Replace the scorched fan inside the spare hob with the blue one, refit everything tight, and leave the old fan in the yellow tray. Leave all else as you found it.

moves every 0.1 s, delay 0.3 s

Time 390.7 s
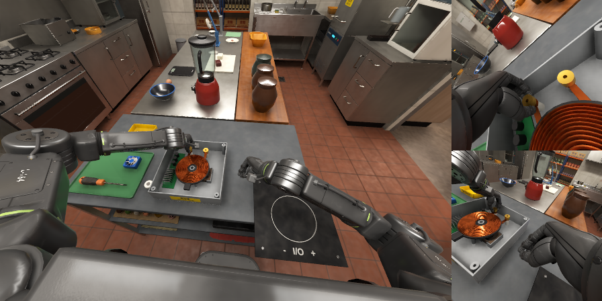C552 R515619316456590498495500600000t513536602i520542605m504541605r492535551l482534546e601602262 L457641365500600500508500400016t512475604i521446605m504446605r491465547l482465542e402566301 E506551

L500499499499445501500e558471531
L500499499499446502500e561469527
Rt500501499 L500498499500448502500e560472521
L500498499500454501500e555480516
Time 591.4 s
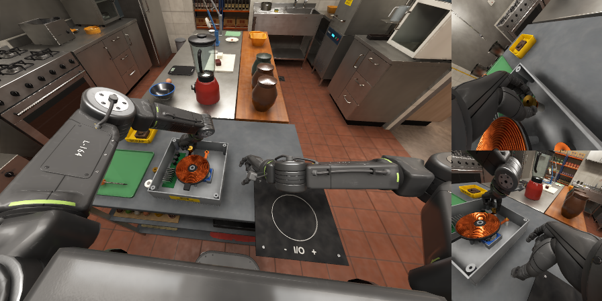C552 R516618317457590498495500600040t512503605i513575605m505536562r492534555l483533550e609565280 L458640365500600500597500474017t513476604i520447605m505445605r492466553l482467548e435554316 E506551

L500499499500543500500
L500499498500548500500t500485496i498508498r499500498l500500498e465496490
Re500501500 L500499498500551500500t500484495r499500498e452509484
L500499498500552499500l500500498e446519478
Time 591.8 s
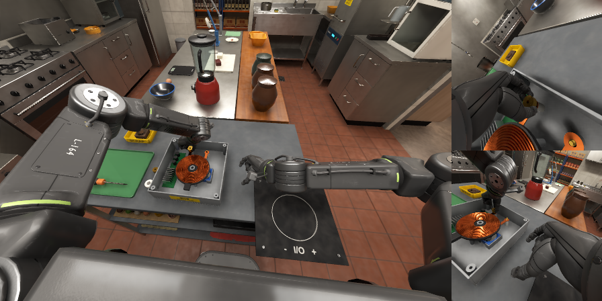C552 R516618317456590498495500600040t512503605i513575605m505536562r492534556l483533550e609565280 L458641365500600500585500448017t513477604i520448605m505446605r492466551l483467546e431551316 E506552

L499499498500552499500t501482495i499510497m500508497r500499498l500499499e448522475
L499499499501552500500t501480493i499511496m500509496l500499499
L499499499501552500500t502479493m499510496
L499499499501552500500i498511496m499510496r500499499l500499499e472502482
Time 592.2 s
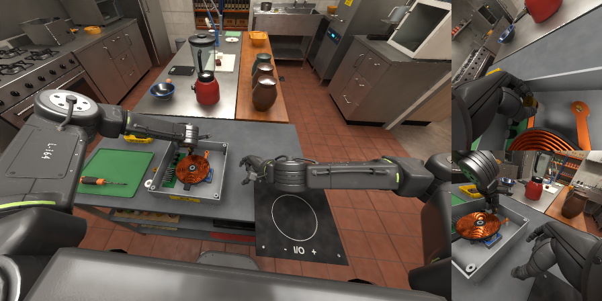C552 R516618317457590498495500600040t512503605i513575605m505536562r492534556l483533550e609565280 L458640365500600499544499410017t513477604i520447606m505446605r491466549l482466544e418552312 E506551

L499499499500552499500e477502484
L499500499500552499500e483502488
L499500500500547499500e492497494
L499500500500541499500t498482493i497515495r500499500e501491501
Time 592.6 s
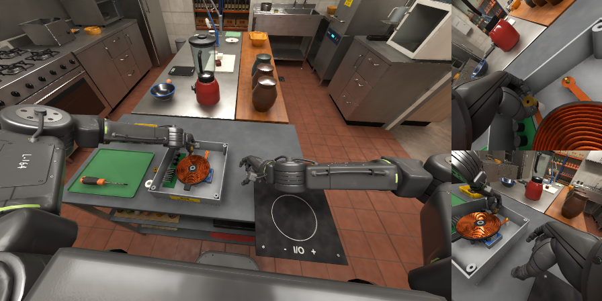C552 R516618317456590498495500600040t512503605i513575605m505536562r492534556l483533550e609565280 L458641365499600499488499401016t514476604i521447605m504446605r492465547l482465543e406555305 E506551

L499500501500536499500e503497502
L500499501501536500500e498518497
L499499501501538500500t498480493i498512496
L499499500500542499500
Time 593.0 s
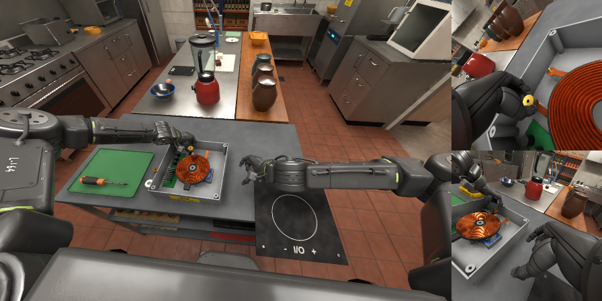C552 R516618317457590498495500600040t512503605i513575605m505536562r492534556l483533550e609565280 L458641365499600499441499419016t514475604i520447606m505446605r492464547l482465543e401555302 E506552

L499499501500547498500
L499499501499550497500
L500499500500550497500
L500499500500547498500
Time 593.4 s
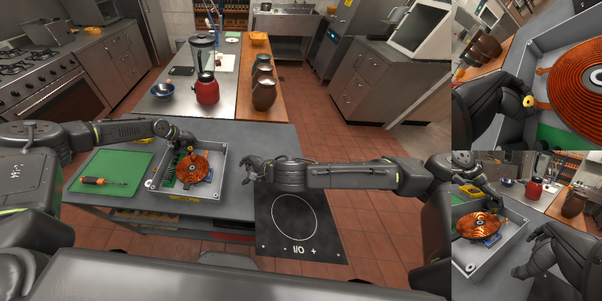C552 R516618318457590498495500600040t512503605i513575605m505536562r492534556l483533550e609565281 L458641365498600500413498451017t514477604i520448605m505447605r492464547l482465543e401561301 E506552

L500499500500541498500e537509521
L500498500499532499500
L500498501499520499500
Lt498487496i499507498m500505498
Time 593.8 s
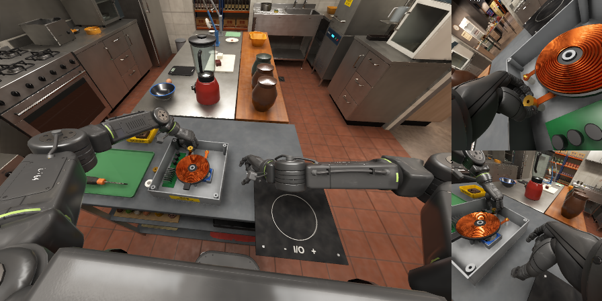C552 R516618318457590498495500600040t512503605i513575605m505536562r492534556l483533550e609565281 L458641365499600501400499502017t514476604i520447606m505447605r492464547l482465543e407570304 E506552

Lt500498500i500501500m500501500
L501499500500501500500t500501500i500499500m500499500
L501499500t500502500m500499500
Lt499502500i499499500m500498500
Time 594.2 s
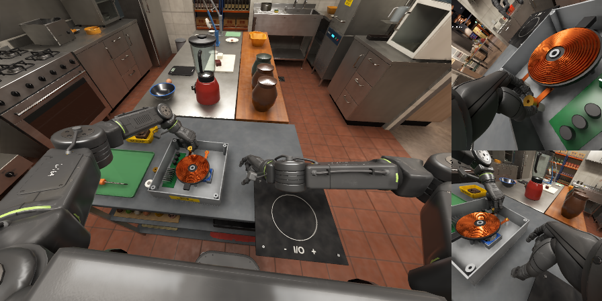C552 R516618318457590498495500600040t512503605i513575605m505536562r492534556l483533550e609565281 L458641365500600500403500525017t514476604i521447606m505446605r492464547l482465543e415571308 E506551

Lt499502500i499498500m500498500
Lt499507500i499491499m500493500r500501502l500501502
Lt499507500i499490499m500493500r500502503l500501503
Lt499505500i500493499r500502506l500502505
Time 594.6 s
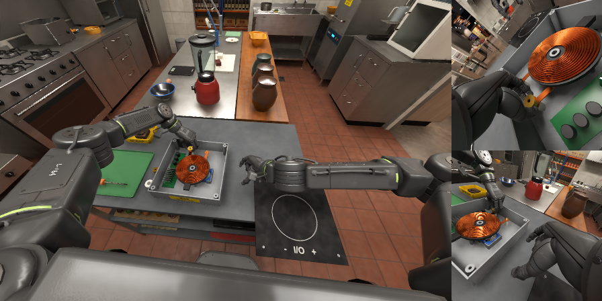C552 R516618317457590498495500600040t512503605i513575605m505536562r492534556l483533550e609565280 L458641365500600500403500525022t514479604i520444606m505444605r492464547l482465543e416571308 E506551

Li500498500l500500503
L500497498500496500500t499500500l500500503
L500492499500486500500i500501500r500500502
L500486499500473500500r500500502l501501503e473486489
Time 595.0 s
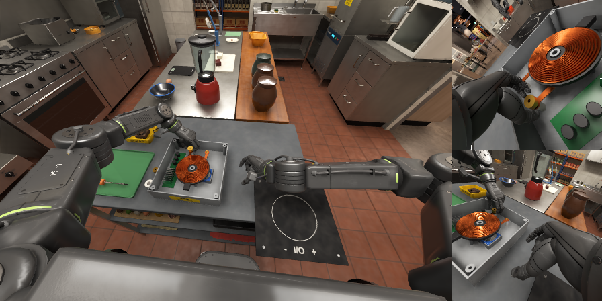C552 R516618317457590498495500600040t512503605i513575605m505536562r492534555l483533550e609565280 L458641365500600500403500525036t513485604i520435605m505437605r492466551l482467546e416571308 E506552

L499482499500456500500r500500502l501501502e460478480
L499482498500445500500e459472479
L500485497501442500500e467469483
L501489497501445499500e479463489
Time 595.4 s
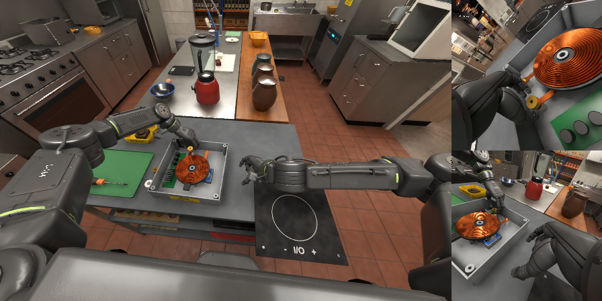C552 R516618317457590498495500600040t512503605i513575605m505536562r492534556l483533550e609565280 L458638365499600500400499508036t513485604i520436605m505436605r492466554l482467549e411569306 E506552

L503492497501449498500e492460498
L503495497501454497500e497470501
Re500501500 L503497497500457497500e497491498
L502498497500458498500
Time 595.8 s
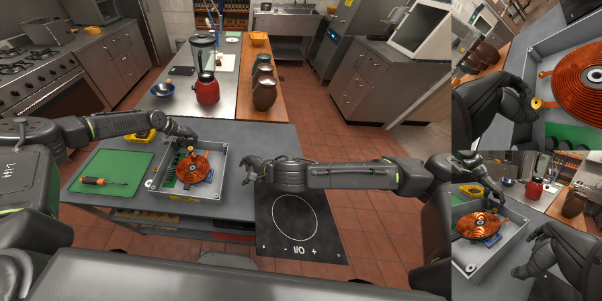C552 R516618317457590498495500600040t512503605i513575605m505536562r492534556l483533550e609565280 L458634366497600500415497448036t513485604i520436605m505436605r492466555l482467550e400559301 E506552

L501498499501450499500
L501497501502440500500
L500497503503432500500
L501497503503429500500e530514521
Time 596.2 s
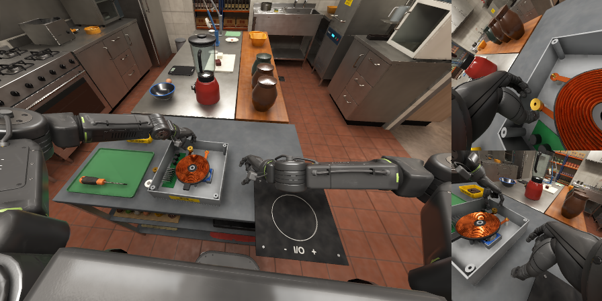C552 R516618317457590498495500600040t512503605i513575605m505536562r492534556l483533550e609565280 L458634364499600498448498414036t513485604i520436605m505436605r492466555l482467550e399553300 E506551

L501500501503428500500e542507528
L501503500502428501500e555494534
L500509498501429502500e565484535
L500512498500431502500e573478533
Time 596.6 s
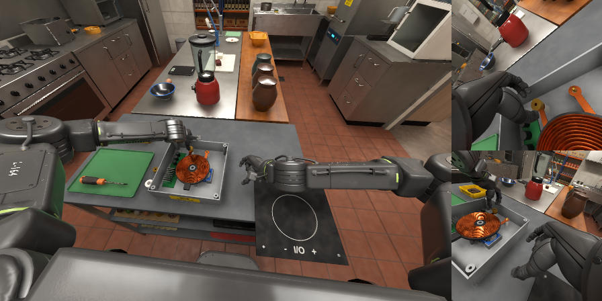C552 R516618317457590498495500600040t512503605i513575605m505536562r492534556l483533550e609565280 L458634365501600498518498402036t513485604i520436605m505436605r492466555l482467550e402559302 E506552

L499513499501439502500e569484526
L499512500501451502500e559491518
L500508500501468502500e540499510
L500504500500483501500e523502505
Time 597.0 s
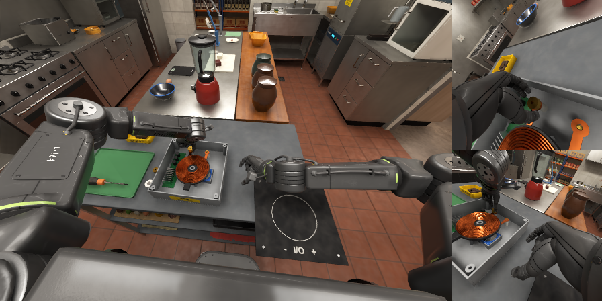C552 R516618317457590498495500600040t512503605i513575605m505536562r492534556l483533550e609565280 L458638365501600499581498442036t513485604i520436605m505436605r492466555l482467550e420556312 E506551

Le511501502
hold
hold
hold
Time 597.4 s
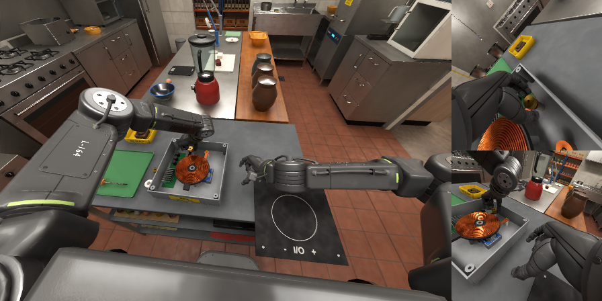C552 R516618317457590498495500600040t512503605i513575605m505536562r492534556l483533550e609565280 L458640365500600500596500473036t513485604i520436605m505436605r492466555l482467550e434554316 E506551

Lt500497500i500502500m500503500
Lt500491500i500508500m500509500
Lt500493500i500507500m500506500
Lt500493499i500503500m500503499
Lt500499500i500501500m500502500
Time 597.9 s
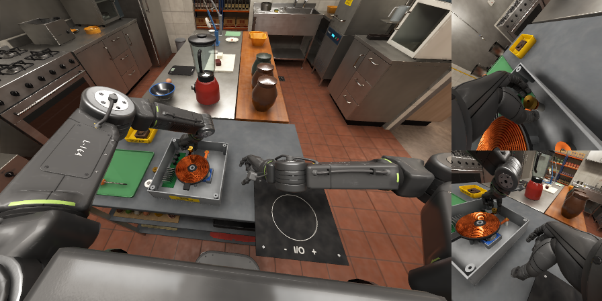C552 R516617317457590498495500600040t512503605i513575605m505536562r492534556l483533550e609565280 L458640365500600500597500474035t513485605i520436605m505437605r492466555l482467550e435553317 E506552

Lt500501500i500504500m500505500
Lm500504500
Li500505500m501500500
Lt500493498i500501499m500503498
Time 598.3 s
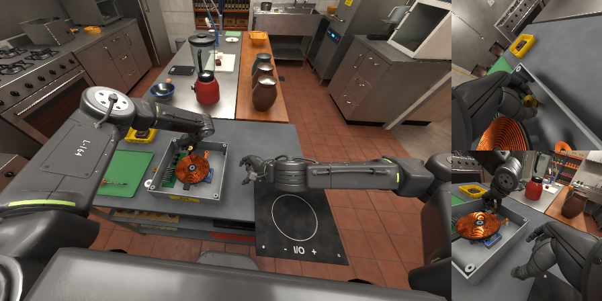C552 R516617317457590498495500600040t512503605i513575605m505536562r492534556l483533550e609565280 L458640365500600500597500474022t513478604i520442605m505443605r492466555l482467550e435553317 E506552

Lt501485496i499504498m500506497r500500498l500500498
L500500499500501500500t501487497
L500499499500508500500t501487497i499506499m500507498r500500497l501500498
L499499499500516500500t501486496i499506498m500508497l501500498
L499499499500527500500r500500498
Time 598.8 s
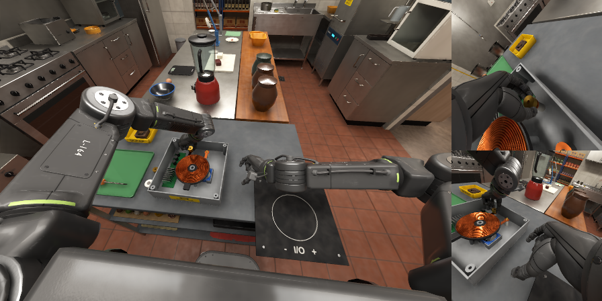C552 R516617317457590498495500600040t512503605i513575605m505536562r492534556l483533550e609565280 L458640365500600500597500474019t513477604i520445605m505445605r492466555l482467550e435553317 E506552

L499499499500536500500i499507498r500500498l500500498
L500499499500544500500i500506498r500500498l500500498
L500499498500548499500t500486496r500500498e462498489
Re500500500 L500499498500551499500t500484495i499506498r500500498l500500498e452510483
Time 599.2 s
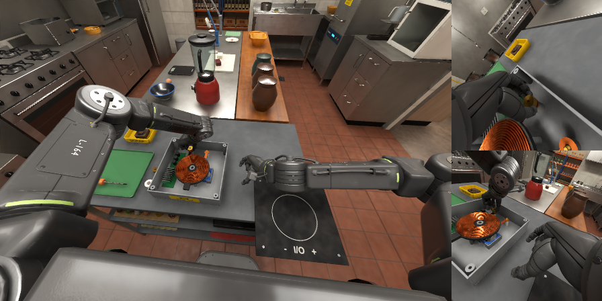C552 R516617317456590498495500600040t512503605i513575605m505536562r492534555l483533550e609565280 L458640365500600500592500460018t513477604i519446605m506446605r492466552l483467547e433552316 E506552

Re499497501 L500499498500552499500t500482494i499507498m499509496r500500498e446518479
L499499499501552499500t501480493i499508498m499510496l500499499e449520475
L499499499501552500500r500499498l500499499
L499499499501552500500
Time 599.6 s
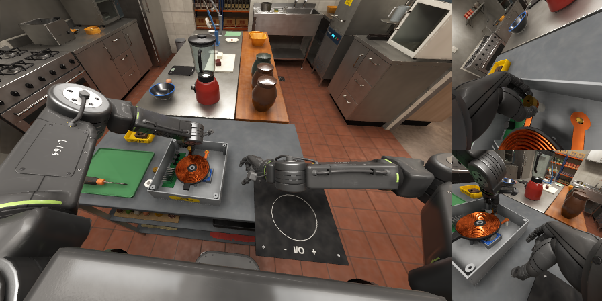C552 R516618317456590498495500600040t512503605i513575605m505536562r492534556l483533550e609565280 L458640365500600499561499421018t513476604i520446604m506446605r492466550l482467545e422551313 E506551

L499499499501552500500l500499499e474502483
L499499499500552499500e478501485
L499500499500552499500i498509497r499499499e485501489
L500500500500547499500e493499495
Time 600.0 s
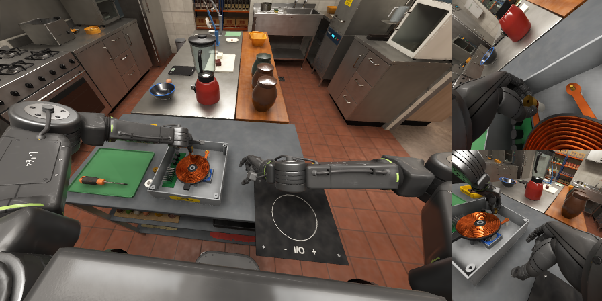C552 R516618317456590498495500600040t512503605i513575605m505536562r492534556l483533550e609565281 L459641365499600499508499400017t513476604i520447605m505446605r492466548l482466544e408555306 E506552

L501500500500542499500t499483494i498513496e500497500
L501500501501538499500e499507498
L500499501501538500500
L500499500500541499500
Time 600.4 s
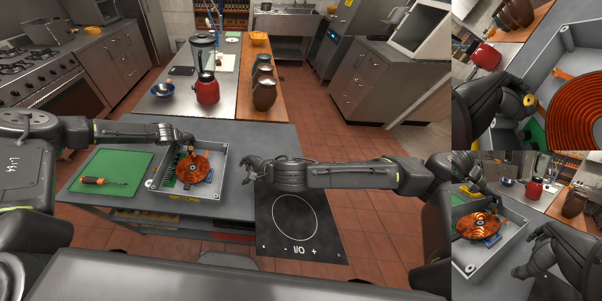C552 R516618317457590498495500600040t512503605i513575605m505536562r492534556l483533550e609565281 L458641365499600499453499412017t514474604i520444605m504446605r491465547l482465543e402555302 E506551

L500499499500545499500
L500499499499549498500
L501499499500551497500
L500499499500551498500t498482493i498511496r500499500
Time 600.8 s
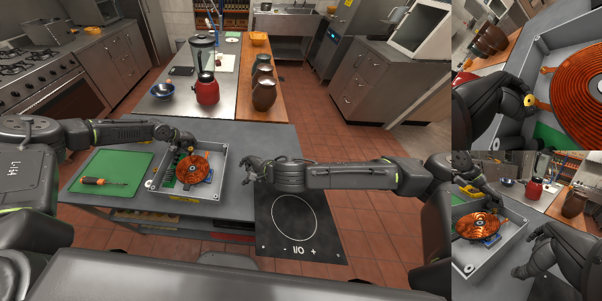C552 R516618317456590498495500600040t512503605i513575605m505536562r492534556l483533550e609565281 L458641365498600500421498439017t514475604i520445605m505447605r491465547l482465543e400560301 E506551

L501499498500546498500
L500499498499539499500e537507520
L500499498499527499500
Lt500484495i498510497m500508497
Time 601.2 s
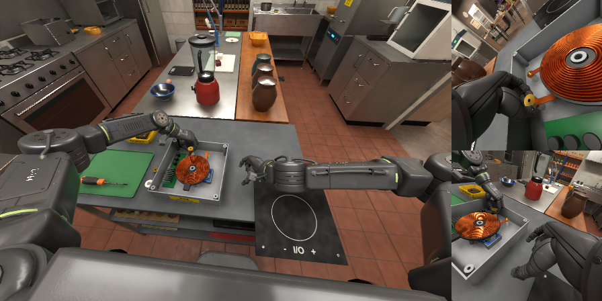C552 R516618317457590498495500600040t512503605i513575605m505536562r492534556l483533550e609565280 L458641365499600501401499489016t514475604i520445605m505447605r491465547l482465543e406569303 E506551

Lt500493498i499505499m500504499
Lt501500500i500499500m500499500
Lt500501500
Lt500502500i500498500m500499500
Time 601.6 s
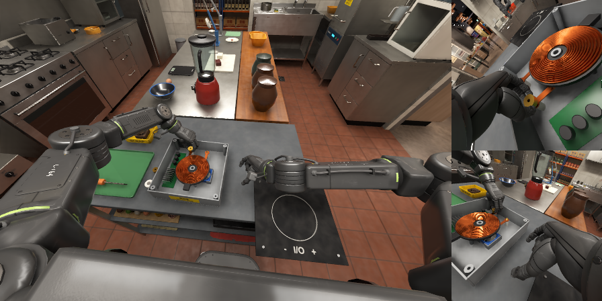C552 R516618317457590498495500600040t512503605i513575605m505536562r492534556l483533550e609565280 L458641365500600500403500524016t512475603i520445605m505446605r491464547l482465543e415571307 E506552

Lt500502500i500498500m500498500
Lt500504500i500497500m500496500
L501499498500501500500t500507501i500494500m500492500r500502502l500500502
Li500496500r500502505l500501503
Li500497500r500501504l500502505
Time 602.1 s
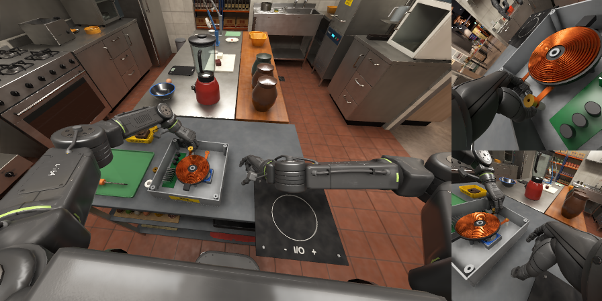C552 R516618317457590498495500600040t512503605i513575605m505536562r492534556l483533550e609565280 L458641365500600500403500525021t512477604i520442605m505444605r491464547l482465543e415570308 E506551

L500499499t501503500m501499500r500500503l500501503
Lr500500502l500500503
L500499499500499500500
L500495498500492500500r500500502
